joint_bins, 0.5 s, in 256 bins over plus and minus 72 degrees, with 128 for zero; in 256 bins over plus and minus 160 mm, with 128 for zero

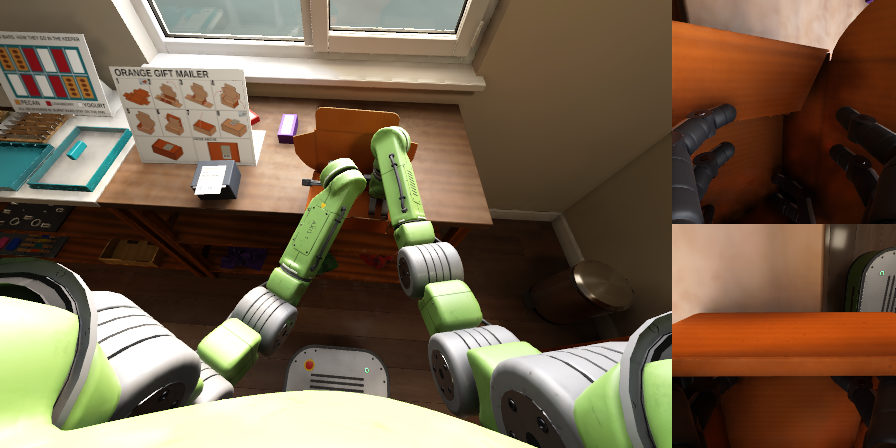R joints -12 17 44 42 46 -128 -120, 584 -85 17, 0 1 -100, -100 2 0, 84, tips 18 -49 146, 18 50 146, -18 50 147, -18 -50 146. L joints -26 -9 53 73 10 -103 -125, 592 47 92, 60 11 -79, 80 -3 60, 81, tips 19 50 147, 18 -47 147, -18 -52 146, -18 50 146. Torso joints 726. Base. Head 4 59. Camera 96 6 697, 52 4 -86, 8 -100 0

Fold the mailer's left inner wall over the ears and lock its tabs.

128 128 128 128 128 128 128 138 128 128 128 128 128 128 128 128 128 128 128 128 134 117 121 139 121 153 124 177 128 128 128 128 126 128 128 128 128 128 128 128 128 128 128 128 128 128
